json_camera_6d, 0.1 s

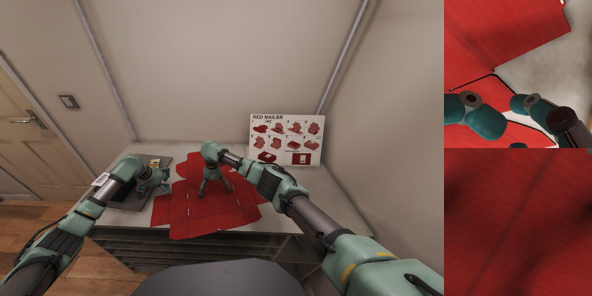R -43 195 754, 1 79 61, 22 60 -77, 142, tips 0 -82 147, 71 41 147, -71 41 147. L -276 187 743, 28 52 81, -94 34 10, 9, tips 0 0 146, 17 -9 109, -17 -9 109. Base. Camera 634, 0 -79 -62
{"right": {"position": [-0.043, 0.195, 0.754], "rotation": [0.976, -0.137, 0.167, 0.216, 0.598, -0.772], "gripper": 0.142, "thumb": [0.000, -0.082, 0.147], "index": [0.071, 0.041, 0.147], "middle": [-0.071, 0.041, 0.147]}, "left": {"position": [-0.276, 0.187, 0.743], "rotation": [0.217, 0.784, -0.582, -0.936, 0.336, 0.103], "gripper": 0.009, "thumb": [0.000, 0.000, 0.146], "index": [0.017, -0.009, 0.109], "middle": [-0.017, -0.009, 0.109]}, "base": [0.000, 0.000, 0.000]}

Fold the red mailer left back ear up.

{"right": {"position": [-0.043, 0.204, 0.761], "rotation": [0.976, -0.137, 0.167, 0.216, 0.600, -0.770], "gripper": 0.142, "thumb": [0.000, -0.082, 0.147], "index": [0.071, 0.041, 0.147], "middle": [-0.071, 0.041, 0.147]}, "left": {"position": [-0.277, 0.199, 0.756], "rotation": [0.211, 0.785, -0.582, -0.938, 0.330, 0.105], "gripper": 0.009, "thumb": [0.000, 0.000, 0.146], "index": [0.016, -0.009, 0.109], "middle": [-0.017, -0.009, 0.109]}, "base": [0.000, 0.000, 0.000]}
